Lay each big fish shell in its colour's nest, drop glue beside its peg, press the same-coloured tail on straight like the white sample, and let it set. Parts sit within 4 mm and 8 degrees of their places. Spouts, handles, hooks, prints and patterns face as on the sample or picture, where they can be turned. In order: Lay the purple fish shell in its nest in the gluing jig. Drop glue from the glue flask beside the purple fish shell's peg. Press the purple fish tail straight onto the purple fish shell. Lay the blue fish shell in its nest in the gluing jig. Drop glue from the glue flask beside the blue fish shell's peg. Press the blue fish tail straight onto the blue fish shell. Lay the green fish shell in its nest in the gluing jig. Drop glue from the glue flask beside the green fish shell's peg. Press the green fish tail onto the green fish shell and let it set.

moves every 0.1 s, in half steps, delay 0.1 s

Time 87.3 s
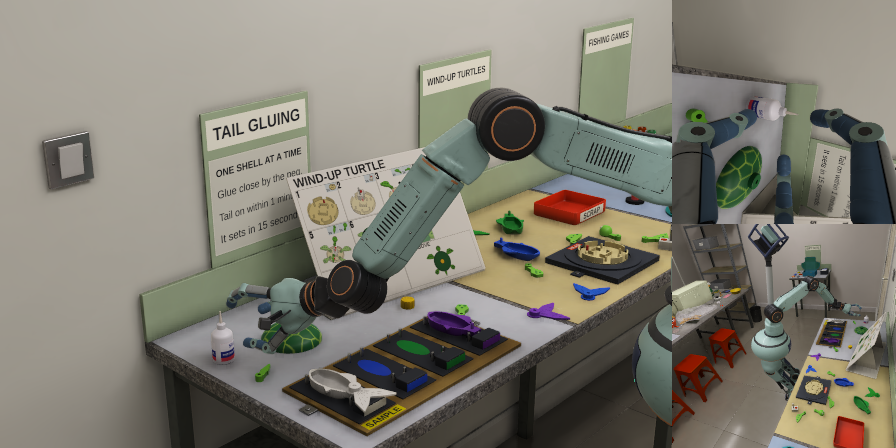C520 R457677623425543550497422562069t500457646i536521646m463521647e564587601

R496500499502500501500
hold
hold
hold
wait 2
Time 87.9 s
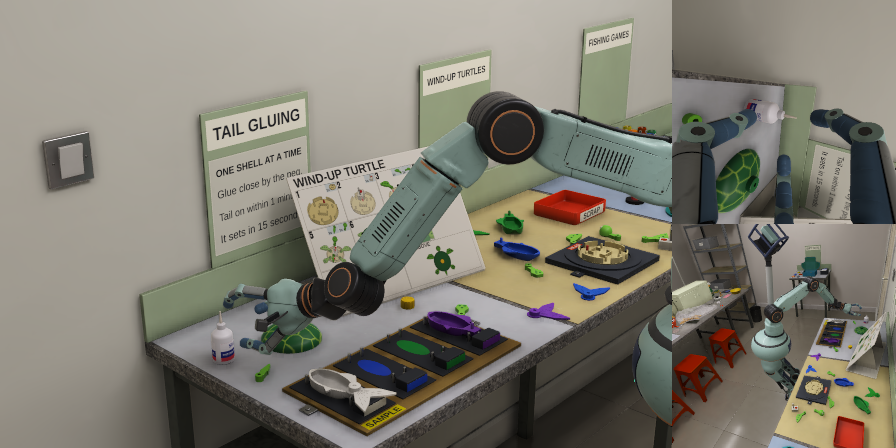C520 R457677623425542550497422562069t500457646i536521646m463521647e564588600

R496510505
R488522511
R476538522
R467546530
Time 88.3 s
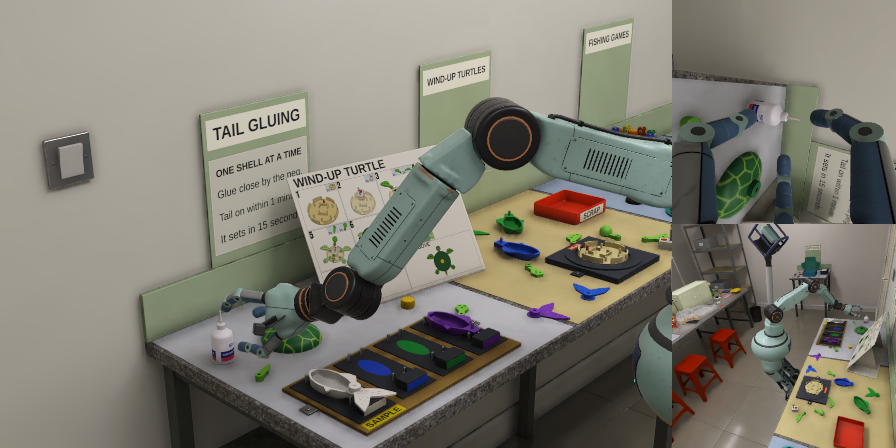C520 R454682625425542550497422562069t500457646i536521646m463521647e562593602

R463546529
R464538524
R469530521
R474522518m501500500
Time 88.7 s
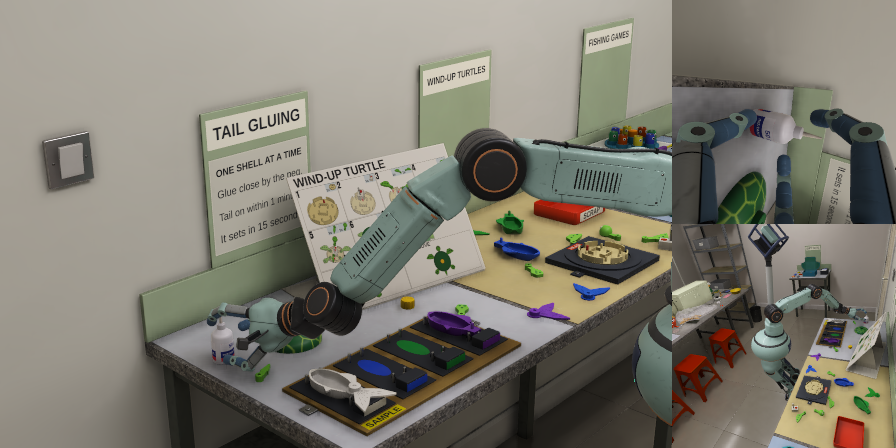C520 R446691631425542550497421562069t500457646i536521646m463521647e558606604

R482514511t500504499i495497499m505497499
R491508508t500503500i498499500m502499500
R495502503t500504500i495497500m505497500
Rt500499501i500500501m500500501
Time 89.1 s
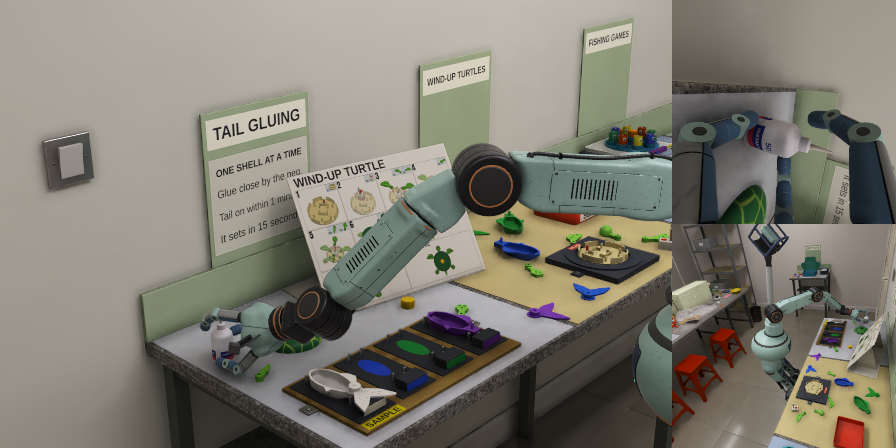C520 R444693633425542550497422562062t500460646i533519646m466519646e558611605

R500500500t500500501
Ri502501500m498501500
Rt500506500i495497500m506497500
Rt500513500i490494500m511494500
Rt500513500i490494500m511494500
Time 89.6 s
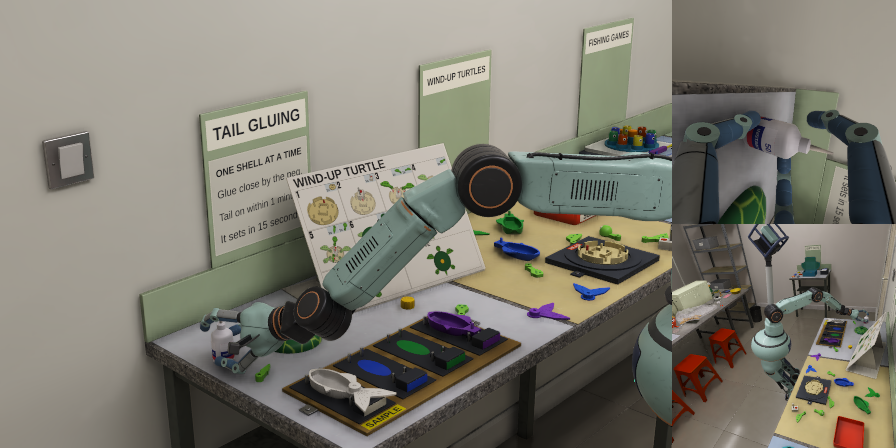C520 R444693633425542550497422562052t500465647i529517647m471517647e558611605

Rt500510500i489494500m508495500
Rt500503499i497499500m502497499
Rt500506497i497499498m506493496
Rt500508496i495497497m510491495
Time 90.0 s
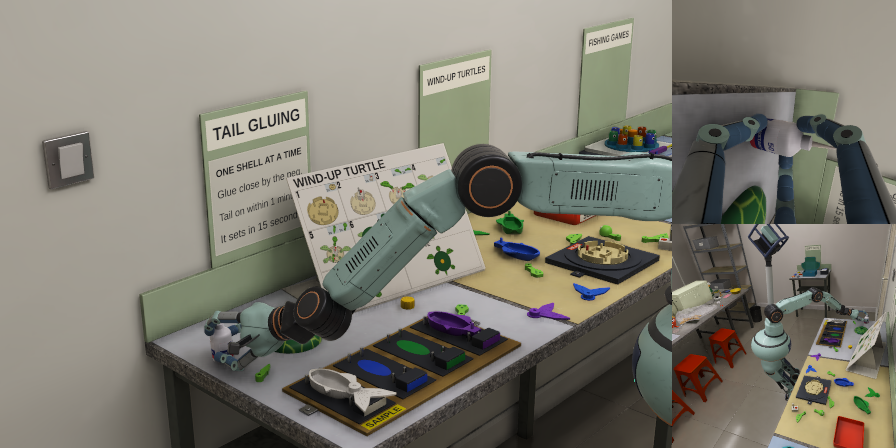C520 R444693633425542550497422562043t500469647i522513646m474517647e558611605

hold
Ri496498498
Rm508492497
Ri496499499
